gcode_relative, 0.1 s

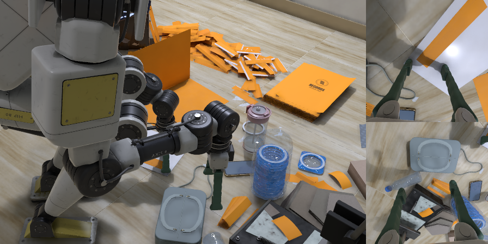R 460 -126 206, -1 0 -100, 0 100 0, 124. L 347 207 19, 0 0 -100, 0 100 0, 83. Camera 251 -1063 1177, 10 79 -61, 99 -9 3

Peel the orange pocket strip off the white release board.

T2 G91 G1 X1.7 Y-7.0 Z5.6 A0.2 B0.4 C-0.6 S83.0
